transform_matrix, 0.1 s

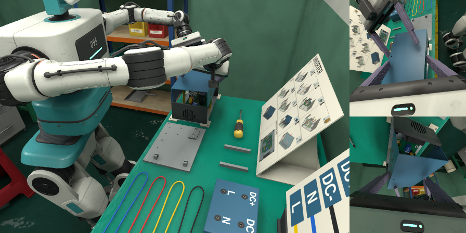R 476 194 159, -22 70 -68, -97 -5 25, 128. L 451 250 157, 26 -66 -70, -95 -4 -31, 128. Base. Camera 474 -690 579, -10 82 -57, 99 10 -3
right matrix: -0.142 -0.966 -0.216 0.476 -0.710 -0.052 0.702 0.194 -0.689 0.253 -0.679 0.159; gripper: 0.128
left matrix: -0.175 -0.950 0.258 0.451 -0.746 -0.043 -0.665 0.250 0.643 -0.309 -0.701 0.157; gripper: 0.128
base: 0.000 0.000 0.000

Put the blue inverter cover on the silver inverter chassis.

right matrix: -0.147 -0.955 -0.257 0.468 -0.720 -0.075 0.690 0.197 -0.678 0.286 -0.677 0.157
left matrix: -0.171 -0.944 0.281 0.460 -0.740 -0.065 -0.669 0.250 0.650 -0.322 -0.688 0.157
